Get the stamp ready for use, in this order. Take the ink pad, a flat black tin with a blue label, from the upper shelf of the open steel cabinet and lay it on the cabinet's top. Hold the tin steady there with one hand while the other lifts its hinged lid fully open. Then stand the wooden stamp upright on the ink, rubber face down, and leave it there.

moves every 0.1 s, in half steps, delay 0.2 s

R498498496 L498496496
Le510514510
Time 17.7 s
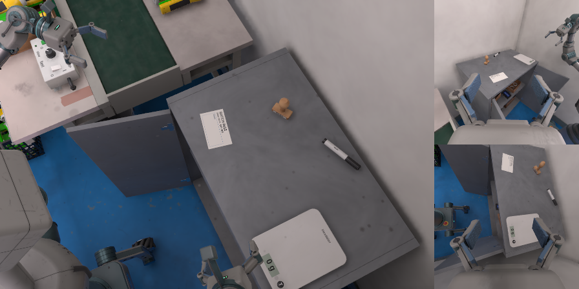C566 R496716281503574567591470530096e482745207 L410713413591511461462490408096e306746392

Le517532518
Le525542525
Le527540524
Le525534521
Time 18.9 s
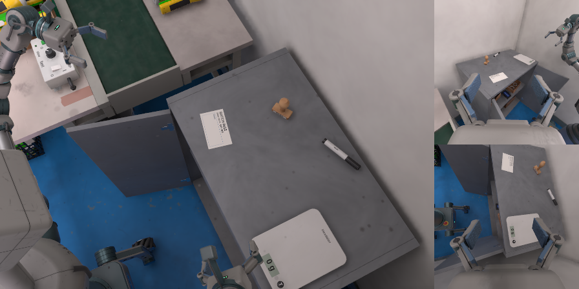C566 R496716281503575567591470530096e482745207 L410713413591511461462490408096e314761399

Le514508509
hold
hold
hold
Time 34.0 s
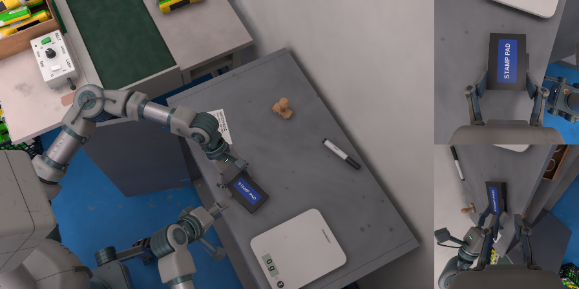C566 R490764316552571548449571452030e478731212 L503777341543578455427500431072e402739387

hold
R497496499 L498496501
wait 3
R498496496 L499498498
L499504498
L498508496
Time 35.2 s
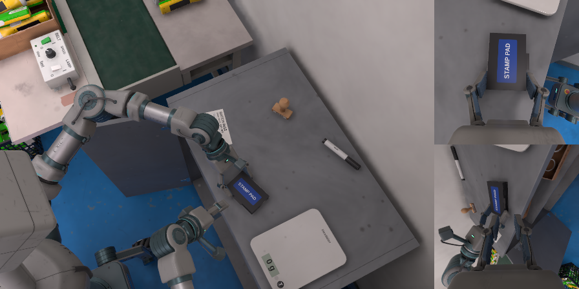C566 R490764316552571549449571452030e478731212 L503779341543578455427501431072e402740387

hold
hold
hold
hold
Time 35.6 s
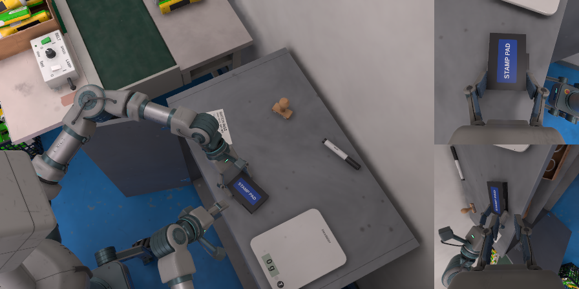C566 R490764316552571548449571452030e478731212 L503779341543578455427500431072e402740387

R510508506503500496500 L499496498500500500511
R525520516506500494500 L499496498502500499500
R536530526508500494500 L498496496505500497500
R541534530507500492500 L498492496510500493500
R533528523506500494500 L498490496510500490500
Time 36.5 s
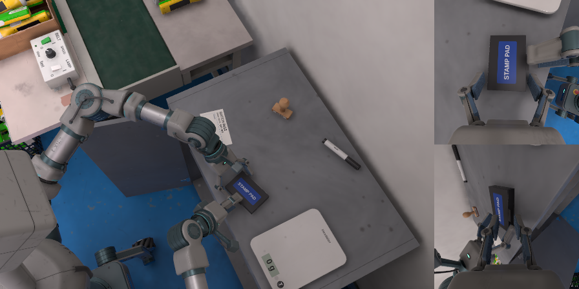C566 R500773324555565552452576456030e481739217 L503778341548579461428510432081e401737388

L499496498500500500490
L499496498500500500490
L499496498500500500490
hold
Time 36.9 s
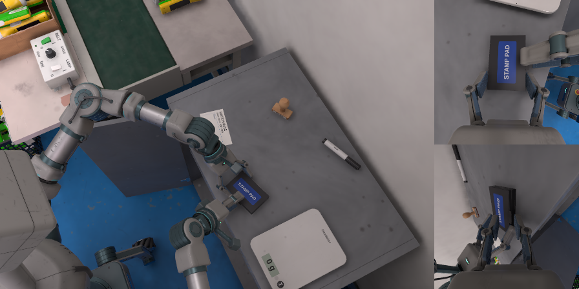C566 R501774325556564552453577456030e481740217 L503778341548579461428510432072e401737387

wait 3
R505502504e500500504 L496498497
R512506510 L496500497
R512500510 L497500499
R506494506
R501488502
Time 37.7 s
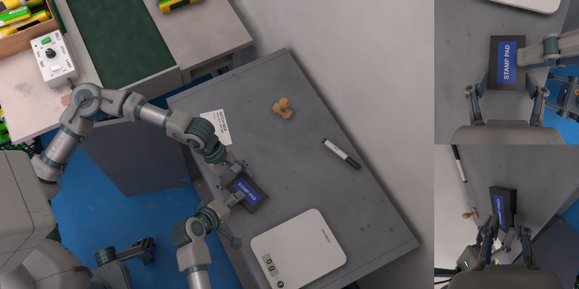C566 R503775326556564552453577456030e481739219 L503778341548578461428510432072e401738388

R500482500
R500480500
R500480500 L496502497503500501500
R500482500502500499500
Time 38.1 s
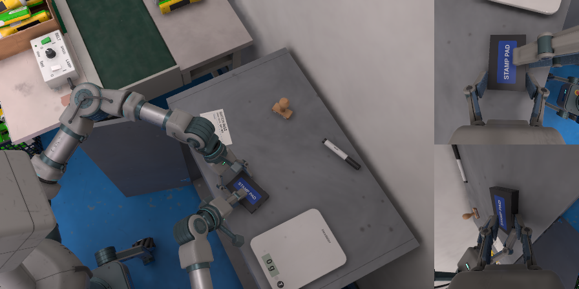C566 R503773327556565552453576455031e481739219 L503777341548578461428510431072e401737388

hold
R501490497
hold
hold
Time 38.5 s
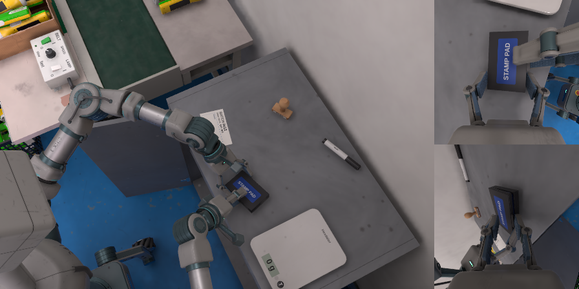C566 R503772327556565552453576456031e480738219 L503777341549579462428511431073e401737387

L499496498500500500500
hold
hold
L496498497
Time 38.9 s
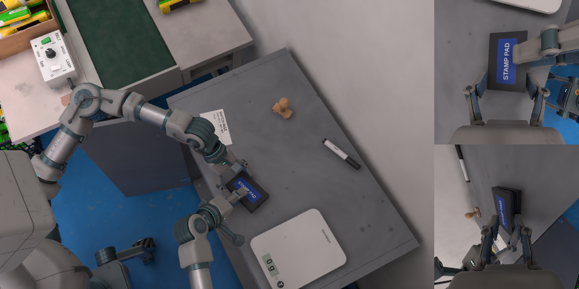C566 R503772327556564552453577456030e480738219 L503777341548579461428510431073e401737387

L496498497502500499510
L496498497502500499505
R499494498
L499496498
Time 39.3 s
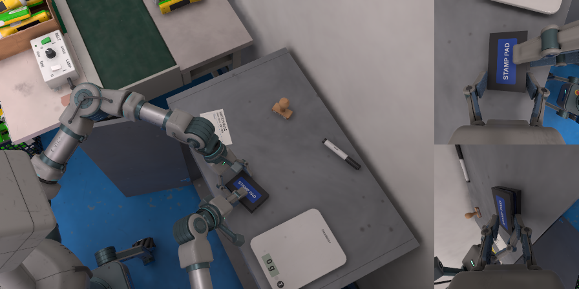C566 R503771327556564552453577456030e480738219 L503778341548579462428511431079e401737387

hold
hold
hold
hold
R502486504499500503500 L497496499500500500494
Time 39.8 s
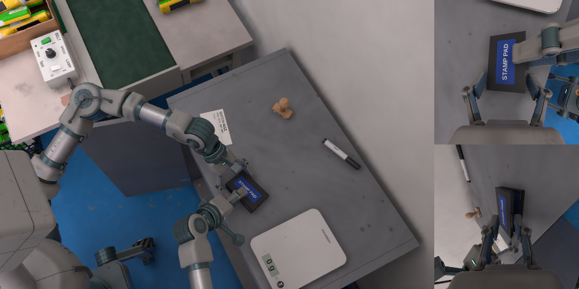C566 R503771327556564552453577456030e480738219 L503778341548579462428511431078e401737387

R506474508497498504500
R510466510496500505500
R513462511496500505500 L498498496
R516462514497500504500
R518468517497500504500
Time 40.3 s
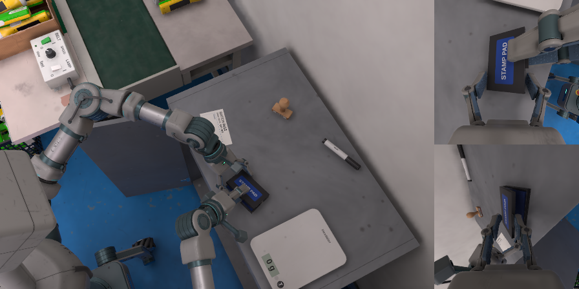C566 R506765329553568551451573453030e479736222 L503778341549579462429510431076e401737387

R516476514497500504500
R513482511
R508490507500500500500
R506494503
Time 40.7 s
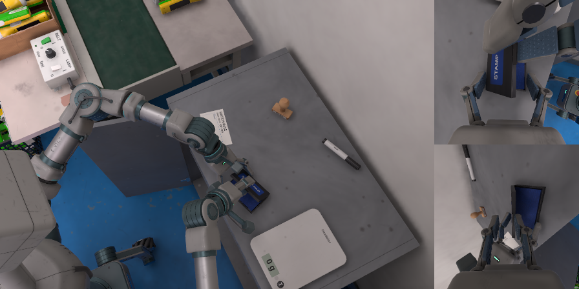C566 R509760332551571549449571452030e478734227 L503778341548579462429510430078e401737387

R503498501500500500500
hold
L497494495502502499504
hold
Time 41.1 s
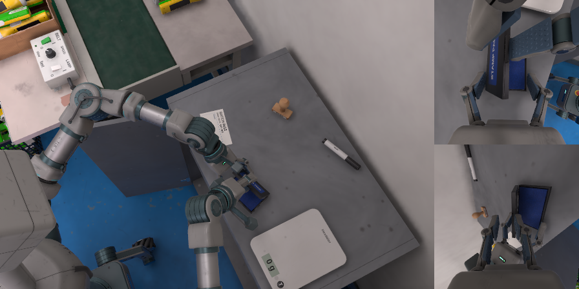C566 R509759333551571549448570451030e478734228 L503778341548579462429510430079e401737387

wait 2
R496504493 L495490498498498496517
R492510489499502498500 L494484501493492495500
R493510490 L496480509489482492500
R496510497 L496482514486476491500
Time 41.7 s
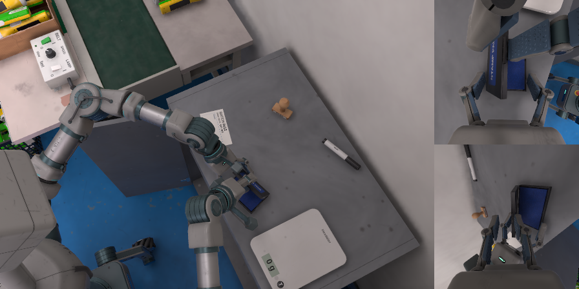C566 R509760332551571549448570451030e478734227 L503777342550578462430510429093e399737388

R503510501 L496494518486472491500
R505508504 L497502515484472491500
R504502503 L496506514484474491500
L495506512487478493500
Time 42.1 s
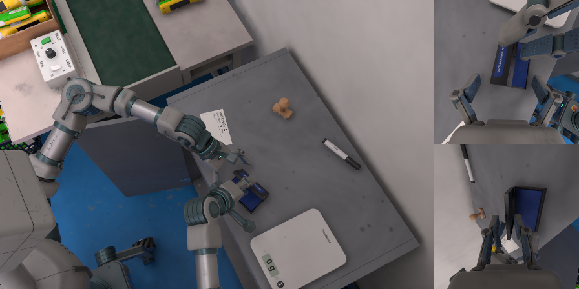C566 R509763332552571548448571451030e478735227 L502775345562570464445506417096e393736392

L497510506493488495500
L496514502496494497500
L497512499
hold
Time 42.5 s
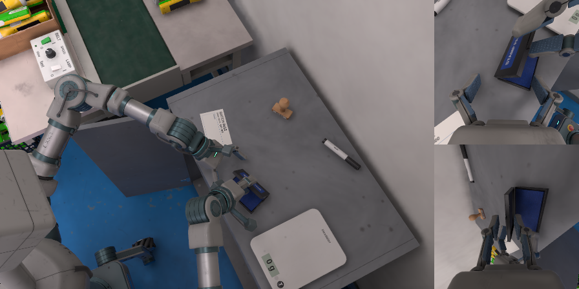C566 R510763333552571548448571451030e478735227 L502777347569564467456501410096e389736394

hold
R512490505502500499500
R524482512e496498518
R537480519
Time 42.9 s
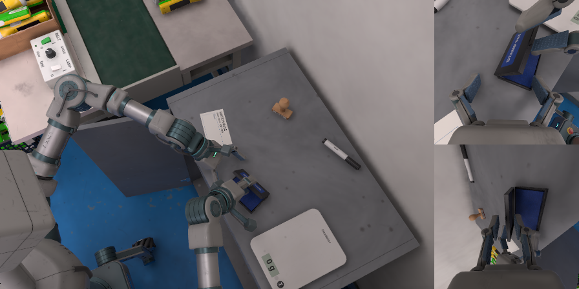C566 R510763333552571548448571452030e478735228 L502778348570563467457500410096e389737394

R546480523 L499502498
R552492529
R548504535
R543520538502500499500
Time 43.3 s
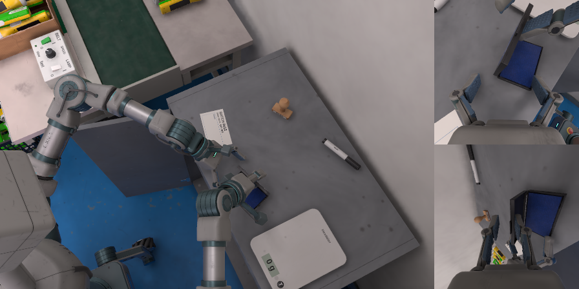C566 R519760338552571548448571452030e477736235 L502778348570564467457500410096e389737394

R537528535
R529536525
R520536516
R512532510
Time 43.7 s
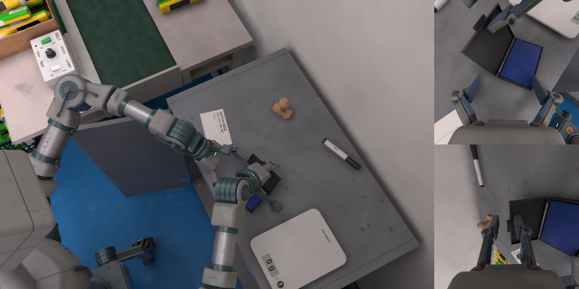C566 R529766346551571548448571452030e476741245 L502778348570564467457499410096e389737394

R506522506
R501510502
hold
R498498496
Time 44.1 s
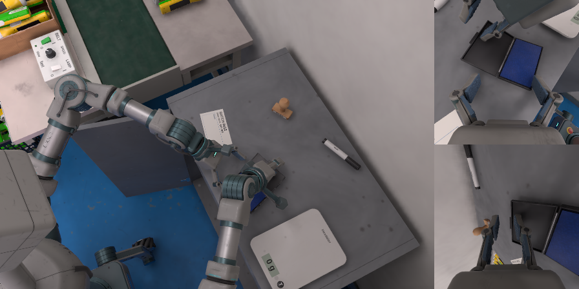C566 R531772348552571549448571452030e476744247 L502778348570564467457499410096e389737394

hold
hold
hold
R499498498
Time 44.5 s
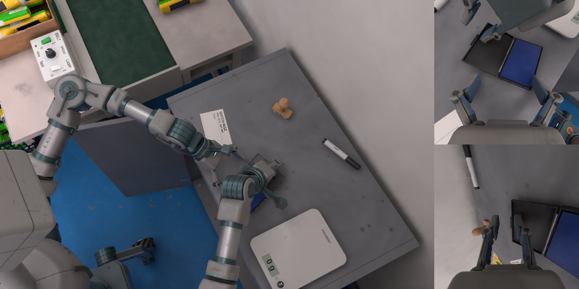C566 R531772348552570549449571452030e476744247 L502778348570564467457500410096e389737394

R499504498
R498508496
R500508496
R498508496
R498510496
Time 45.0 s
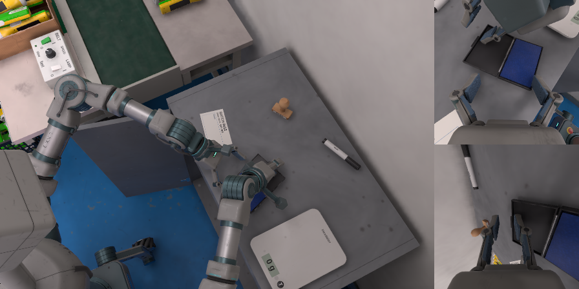C566 R531773348552570549449571452030e477745246 L502778348570564467457500410096e389737394

R498498496 L499498498500500500500
hold
hold
hold
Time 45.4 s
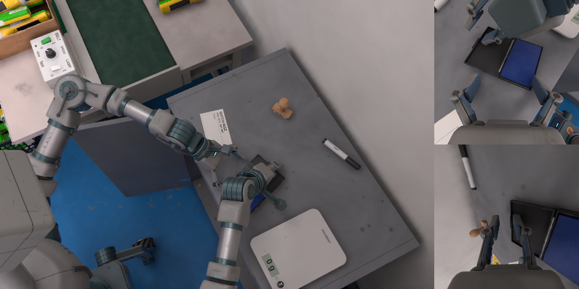C566 R531774348552570549449571452030e477745246 L502778348570563466458499409096e389737394

hold
hold
R500482496 L498480501503498501500
R502466490500498500500 L499460507505494504500
R507446478502494499500 L503440523506488511500
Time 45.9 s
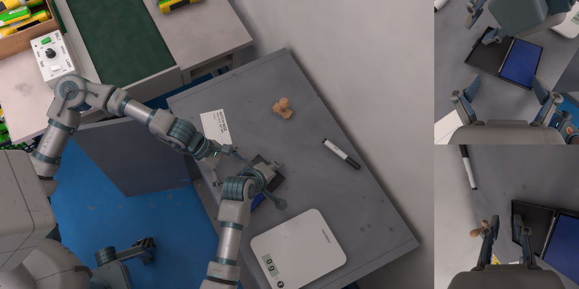C566 R531774348552570548449571452030e477745246 L502778348570564467458499409096e389736394

R513438461502490499500 L506430540508482514500
R524450442503484501500 L507430560508478519500
R529468428503480501500 L510438570508476523470
R533482426504480498500 L512448578508476523500
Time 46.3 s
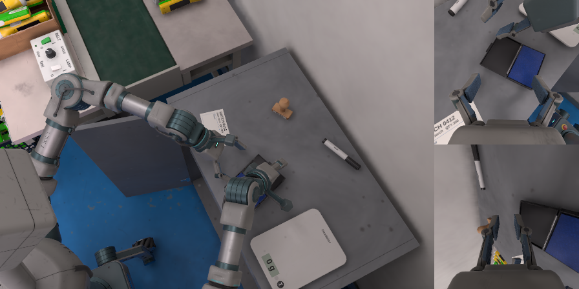C566 R534762341548570553452571449030e478742239 L503764357566572478469500405096e390729390

R528488433504482498500 L513458579508474523500
R518490452502484499500 L512466582506474524500
R509486470500490500500 L514474581505474522500
R502490487500496500500 L514486577504476520500
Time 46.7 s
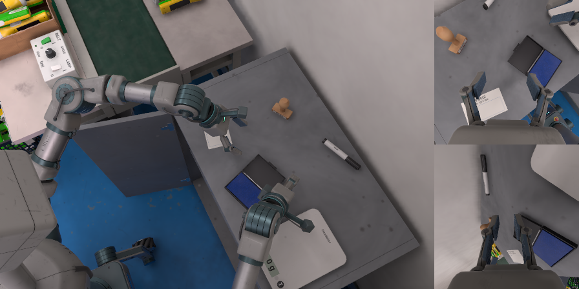C566 R540760328542569560460573445030e482745226 L505755372556582491485500401067e397725383

L515496567504478520500
L513506545503484514500
L510512527502490508500
L502508512502494504500
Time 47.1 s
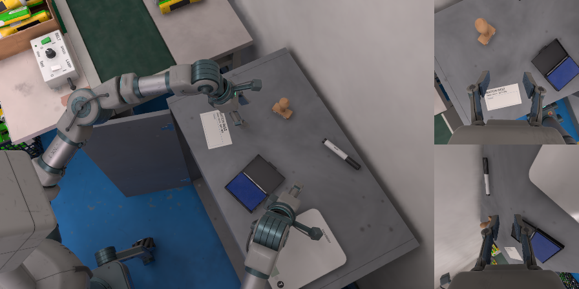C566 R541759326540569561462573443030e482745225 L509753388543590500501500400066e410727373

R496496497
hold
hold
hold
